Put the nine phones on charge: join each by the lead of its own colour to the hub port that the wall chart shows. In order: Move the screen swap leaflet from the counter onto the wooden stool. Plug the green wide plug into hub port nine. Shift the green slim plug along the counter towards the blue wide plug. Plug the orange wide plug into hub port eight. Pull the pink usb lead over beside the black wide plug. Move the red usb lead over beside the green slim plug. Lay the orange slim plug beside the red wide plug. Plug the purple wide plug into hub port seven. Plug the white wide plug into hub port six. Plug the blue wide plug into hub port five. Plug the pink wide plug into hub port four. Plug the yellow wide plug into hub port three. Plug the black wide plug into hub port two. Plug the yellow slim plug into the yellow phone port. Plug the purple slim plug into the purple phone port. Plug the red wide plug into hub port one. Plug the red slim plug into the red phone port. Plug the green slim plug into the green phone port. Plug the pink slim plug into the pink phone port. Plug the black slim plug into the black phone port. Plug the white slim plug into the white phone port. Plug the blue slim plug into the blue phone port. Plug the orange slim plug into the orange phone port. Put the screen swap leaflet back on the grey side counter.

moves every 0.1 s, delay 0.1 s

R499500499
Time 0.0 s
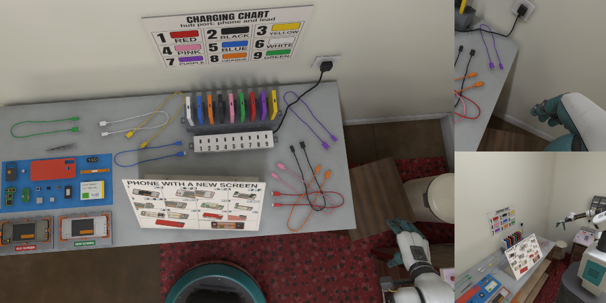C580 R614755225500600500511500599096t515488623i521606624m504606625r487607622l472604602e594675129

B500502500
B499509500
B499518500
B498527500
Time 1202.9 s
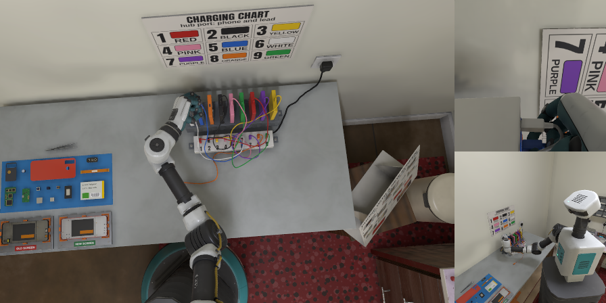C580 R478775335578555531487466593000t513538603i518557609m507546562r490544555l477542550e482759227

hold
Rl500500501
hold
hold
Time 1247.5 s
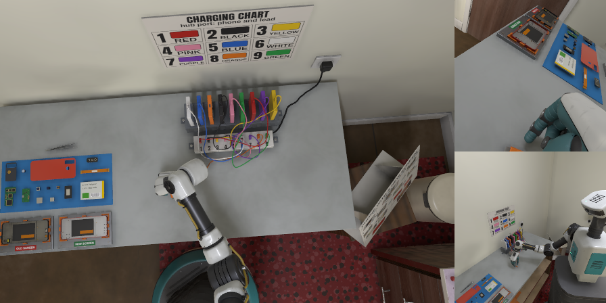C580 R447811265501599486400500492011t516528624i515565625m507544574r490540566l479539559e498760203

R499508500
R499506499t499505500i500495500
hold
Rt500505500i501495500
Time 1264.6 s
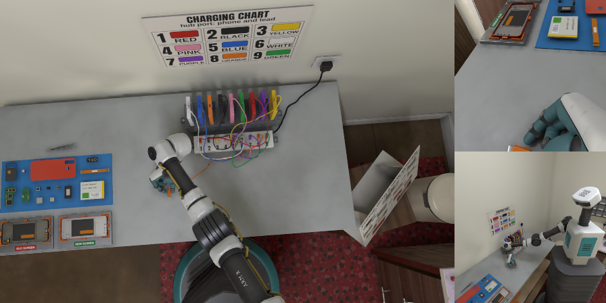C580 R444814268522576439404527499007t515531624i516561625m506544574r490540566l479539559e489740235

hold
Ri499503501
Ri499504501
Rt500502500i499502501
Rt500506500i500496501
Ri500496500
R501503499500500499500t500505500i501494500
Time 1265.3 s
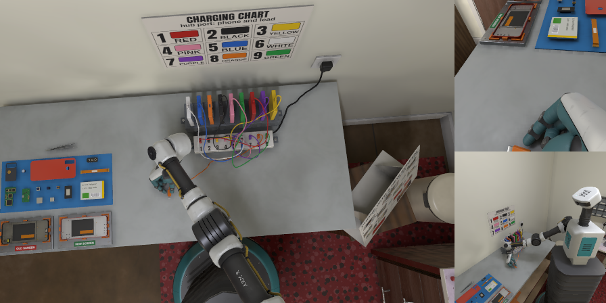C580 R444814268522576439404527499002t515534625i516559626m506544574r490540566l479539559e489740235

R501503499t500505500i501494500
R501503499t500502500i500499500
Rt500505498i500496498r500500499
R502503498t500507497i501494497m500500497r500500497l500500498
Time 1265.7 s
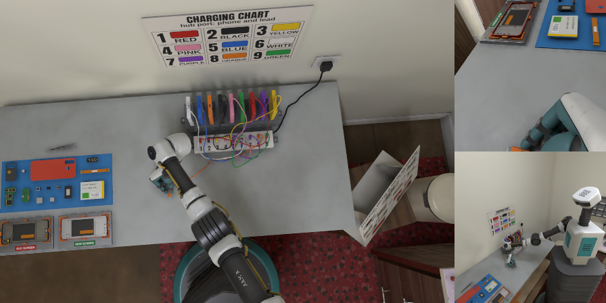C580 R444814268522576439404528499000t516537625i517554626m506544574r490540566l479539559e488739236

R502502499500500501500i501496497
R502502499500500503500t500509497i501497498m500500497r500500497l501500497
R502502499500500506500t500513497i501492497m500500497r500500497
R502502499500500507500i501490497m500500497r500500497l501501498
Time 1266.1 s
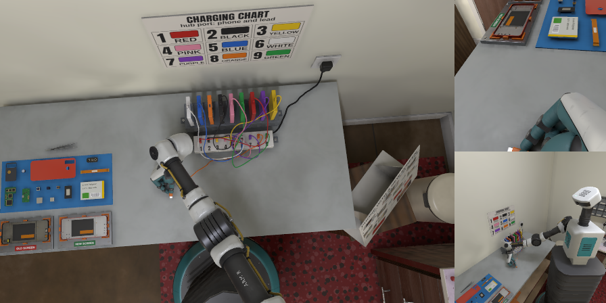C580 R445814268520576439403525499000t516539624i517553625m506544571r490540563l479539557e490741235

R502502499500500506500t500512496i502488496m500500497r500500497l500500498
hold
Rt500513496m500500497r500500497l500500498
R501503498
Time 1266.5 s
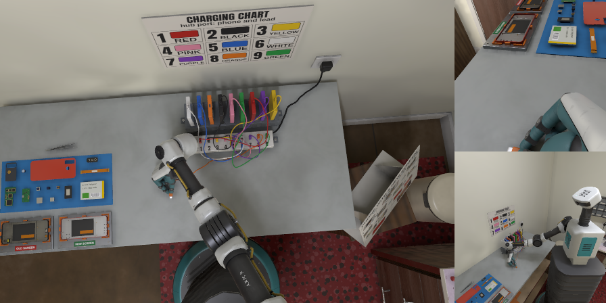C580 R445814268515578439402518499000t516540624i518552625m506544567r490540560l479539554e493745234

Ri501489496m500500497r500501498l500501498
Rm500501497l500501498
hold
R501502499500501501500t500510496i501491496m501500500l501500500
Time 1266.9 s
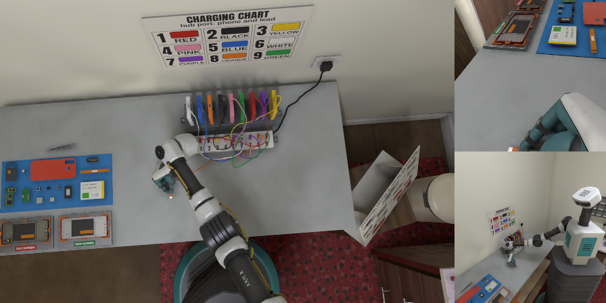C580 R445814268515578439402518499000t516541625i517551626m506544564r491541557l478541552e494745234

R501500499500501503500t500505498i500497498m500499505r500499502l500499502
R501497500499500503500t499495499i498507500m500501507r499500505l500499506
R500494502t499492500i498509500m500500509r500499505l500499505
R499494502m500498505r500500503
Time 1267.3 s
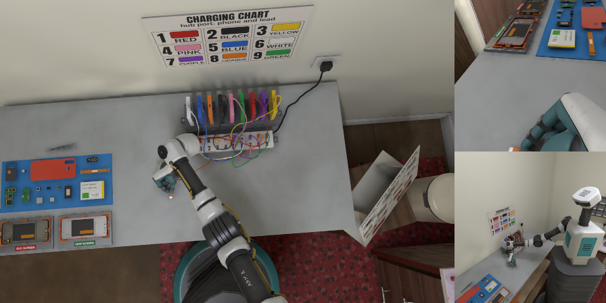C580 R445813268512578438401515500000t516539624i516554625m506545569r490540561l478540555e495747234

Rm500499504r500500502l500500502
Ri500502500r500500502
Rl500500502
Rr500500502
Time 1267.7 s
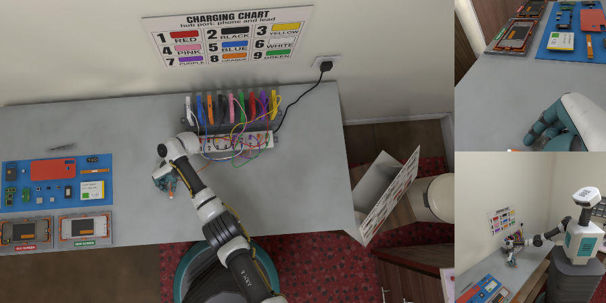C580 R445812269512577438401515499004t515533624i516560625m506544574r490540564l478539558e495746234

hold
hold
Rr500500501
hold
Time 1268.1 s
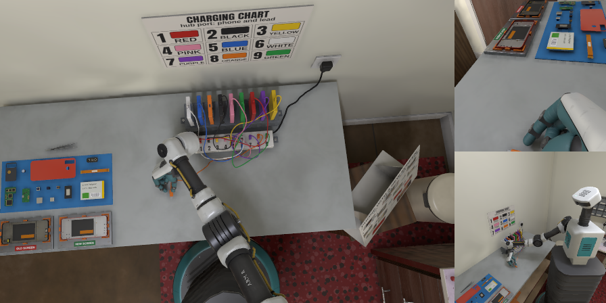C580 R445812269512577438401515499005t515533624i516561625m506544574r490540565l478539559e495746234

hold
R500502497501499498500
R499504494501496496500
R499505494501496496500
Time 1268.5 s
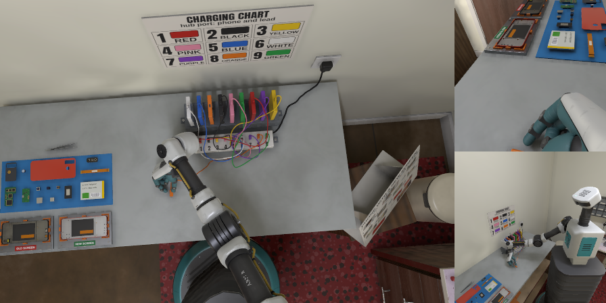C580 R445812268515578439401517498005t515533624i516561625m506544574r490540566l478539559e495746234

R499504498
R500505499500500501500
R500503499500500503500
R501502499500500504500
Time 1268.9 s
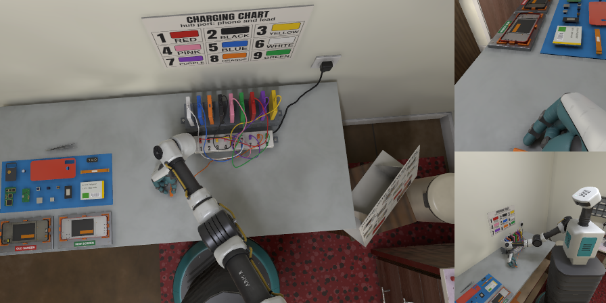C580 R445814267517577439402518496005t515533624i516561625m506544574r490540566l478539559e493744234

R502501499500500506500
R502501499500500506500
R502501500500500504500
R501501499500500502500
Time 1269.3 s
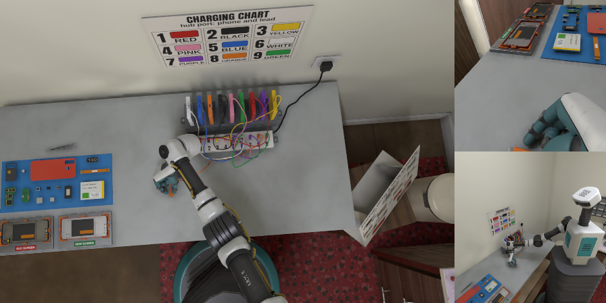C580 R446814267511579439401511496005t515533624i516561625m506544574r490540566l478539559e496747234

R502502499500500502500
R502502499500500503500
R502501499500500503500
R502501499499500503500
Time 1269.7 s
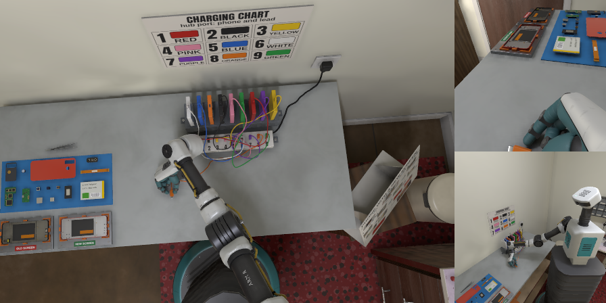C580 R446814267508579439400507496005t515533624i516561625m506544574r490540566l478539559e497748234

R502501500499500503500
R502501500500500503500
R502501499500500503500
R502501499500500503500
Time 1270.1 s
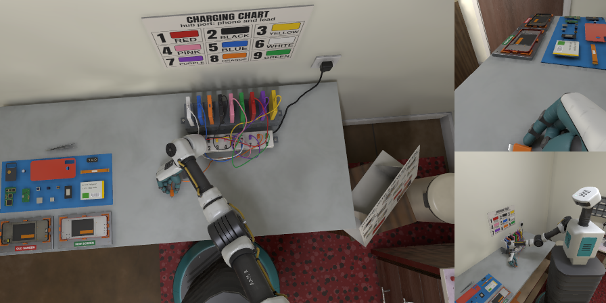C580 R447814268505579439400503495004t515533624i516561625m506544574r490540566l478539559e499748234

R502501499500500503500
R502501499500500502500
hold
hold
